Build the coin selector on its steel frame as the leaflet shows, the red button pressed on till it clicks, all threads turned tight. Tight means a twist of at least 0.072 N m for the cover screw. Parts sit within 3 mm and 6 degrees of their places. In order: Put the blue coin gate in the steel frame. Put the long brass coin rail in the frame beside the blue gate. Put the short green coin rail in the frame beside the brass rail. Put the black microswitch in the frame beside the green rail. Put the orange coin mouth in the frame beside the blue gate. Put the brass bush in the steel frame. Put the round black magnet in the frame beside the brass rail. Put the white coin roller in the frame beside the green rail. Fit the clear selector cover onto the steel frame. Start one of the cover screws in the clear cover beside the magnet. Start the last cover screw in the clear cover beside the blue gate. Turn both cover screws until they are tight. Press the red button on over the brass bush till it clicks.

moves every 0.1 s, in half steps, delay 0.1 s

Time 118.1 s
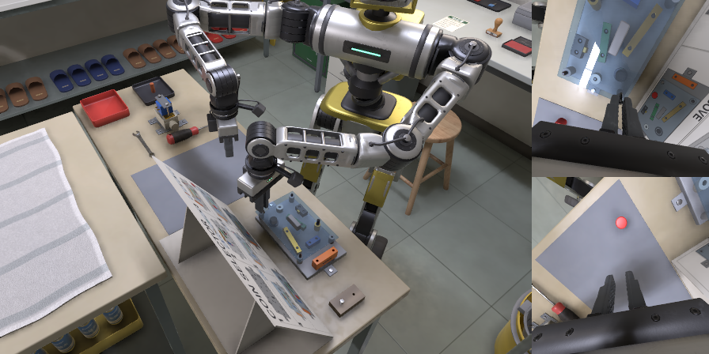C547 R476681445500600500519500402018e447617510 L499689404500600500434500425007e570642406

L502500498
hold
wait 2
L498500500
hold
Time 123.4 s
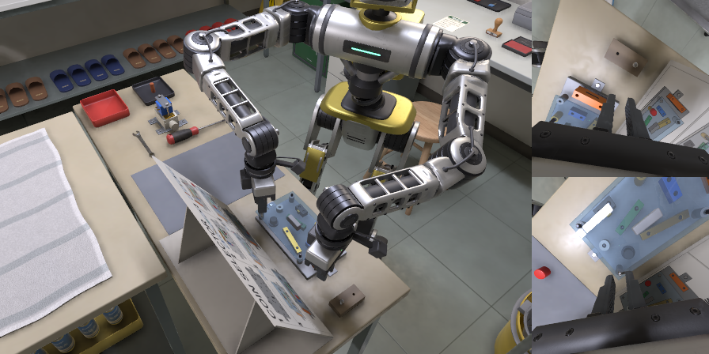C547 R498688404500600500518500402018e463620465 L533687355500600500442500419018e596638391

L535514450500472500500
L521520470498482500500
L508522488498492500500
L502516498
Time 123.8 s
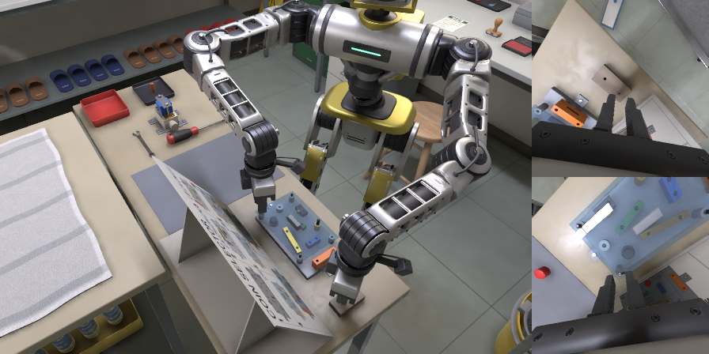C547 R498688404500600500519500402018e463620466 L541690345500600500459500409018e597638390

hold
L498500502500500500500
hold
L500500500
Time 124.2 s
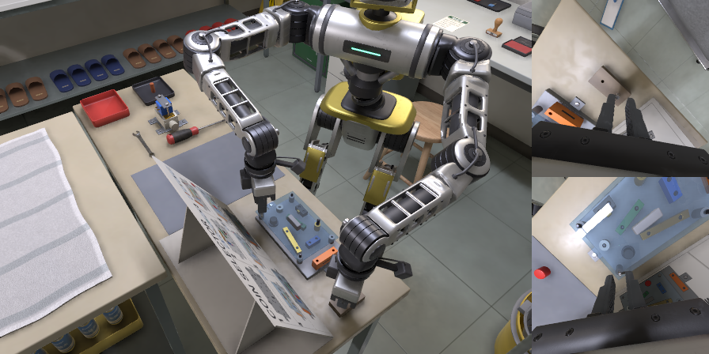C547 R498688404500600500519500402018e463620466 L541692345500600500460500408018e597639390

hold
L500500500
R500508502 L500508502
R501516504 L503516504
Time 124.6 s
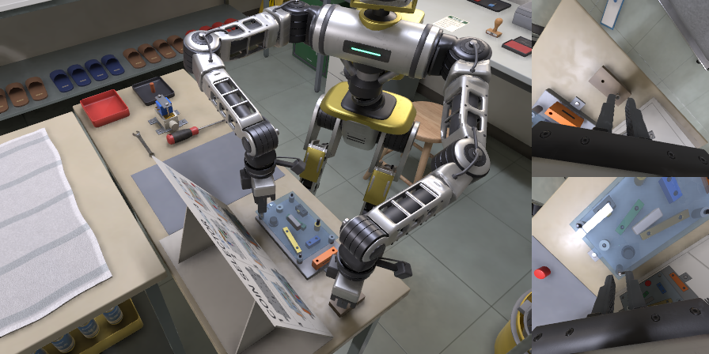C547 R498688404500600500518500402018e463620466 L541692345500600500460500408018e597639390

R500518502 L505518503
R500514500500502502500 L502512502
R500510500 L500508500
L500506500
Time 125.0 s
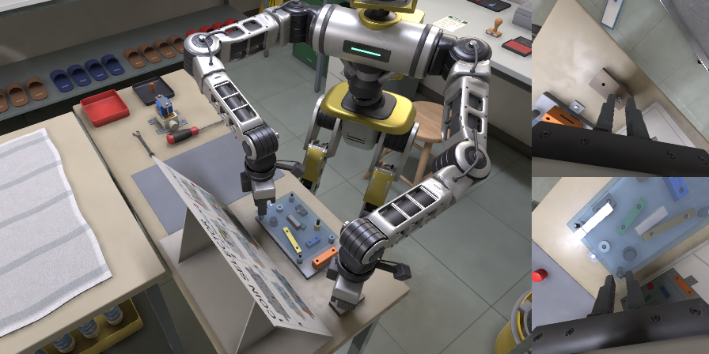C547 R498691404500600500518500402018e463621465 L541695346500600500460500408018e598640390

R500502500
hold
R500500500500500500482 L500500500500500500482
hold
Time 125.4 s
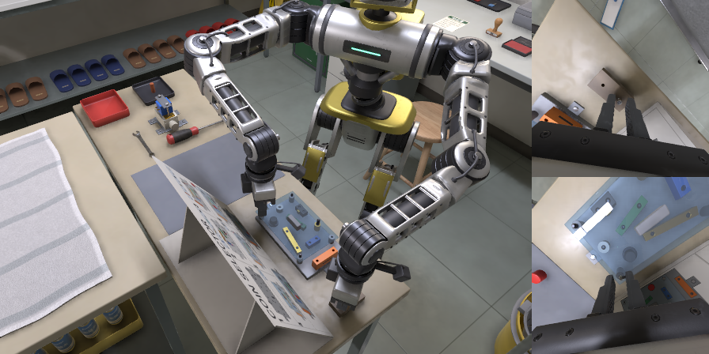C547 R498692404499600500518500402014e463622465 L541696346500600500460500408018e598641390

R500502502
hold
hold
hold
R502498500500498500500 L500496500500500500518
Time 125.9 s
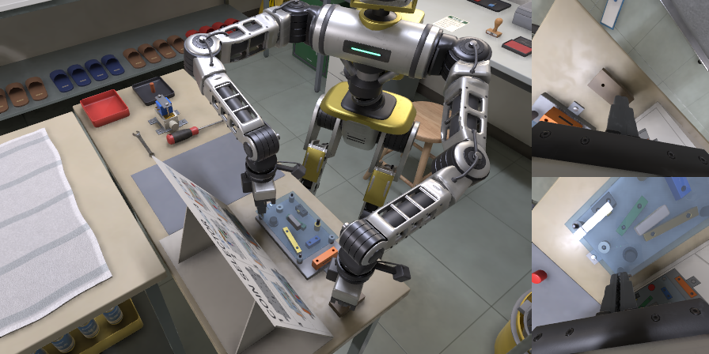C547 R498692404499600500518500402003e463622465 L541696346500600500460500408000e598641390

R506494499500496500500 L500492500
R516494499500490500500 L500490500
R528496499500482500500 L498490500
R533500500500480500500 L496492501
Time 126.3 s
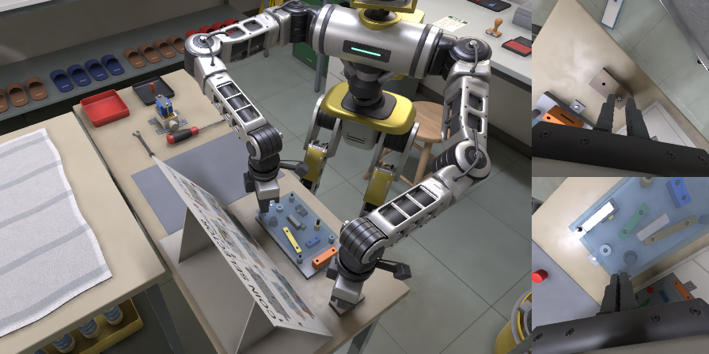C547 R501691404499600500523500403003e464621465 L541694346500600500460500408018e598640390

R531500500500482500500 L498492502
R520504500500488500500
R512506500500492500512 L500498500
hold
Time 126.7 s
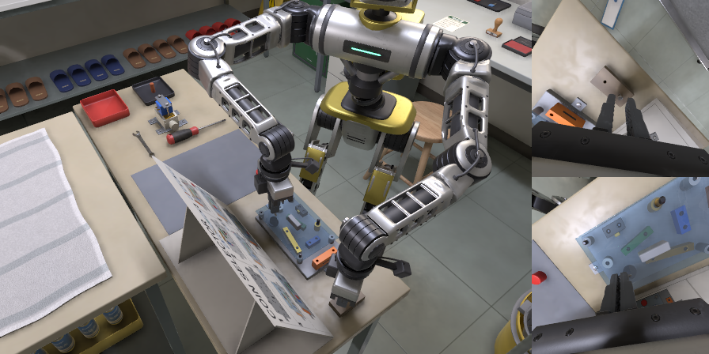C547 R506691404499600500534500406003e466621462 L541693346500600500460500408018e598640390

hold
hold
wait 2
R500486500500502498500
R500474500502504498500
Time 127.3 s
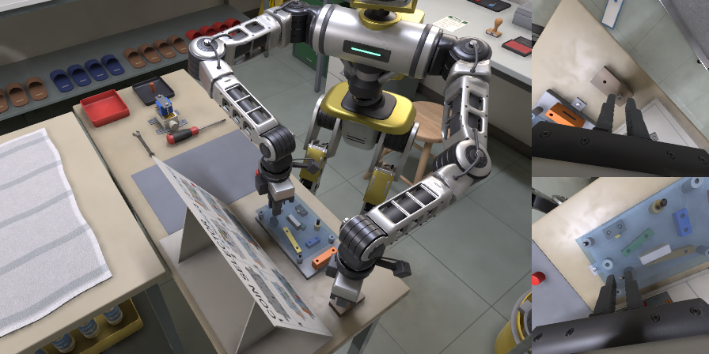C547 R506692404499600500535500406015e466622462 L541693346500600500460500408018e598640390

R502478502502512491500
R505490503505522485500
R503496504504528481500
R503496504504530481500
